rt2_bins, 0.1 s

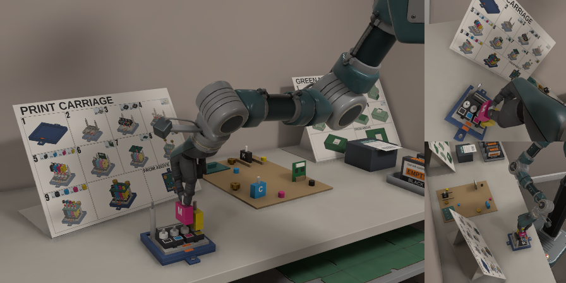R 453 -16 111, 1 0 -100, 84 -55 1, 0, tips 15 38 124, 17 56 125, 6 44 67, -10 38 59, -21 39 54. Base. Camera 53 692 445, 42 -87 -26, -90 -44 1

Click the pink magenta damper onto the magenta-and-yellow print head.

0 128 126 127 128 128 123 255 128 128 128 128 128 128 128 128 128 128 128 128 128 128 128 128 128 128
